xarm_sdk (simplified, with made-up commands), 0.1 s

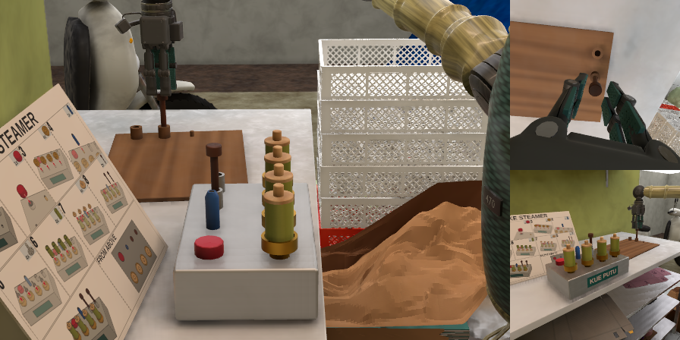R 661 -623 126, 0 0 -100, -30 -95 0, 37. Camera 732 1112 581, -14 -92 -35, -99 16 -2
arm.set_servo_cartesian([660.5, -623.5, 126.1, 179.8, 0.1, -17.6])
arm.set_gripper_position(280)

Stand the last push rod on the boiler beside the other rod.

arm.set_servo_cartesian([660.4, -625.3, 112.2, 179.9, 0.0, -17.7])
